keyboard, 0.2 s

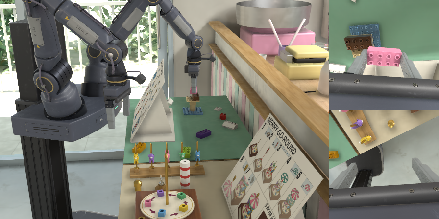R -161 504 1305, 0 100 0, -31 0 -95, 110. L 128 602 1942, 0 100 -1, -13 0 -99, 62. Base. Camera 747, -1 34 94, 100 2 0

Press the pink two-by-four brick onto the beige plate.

L> a13 f9 w40 q6 x10
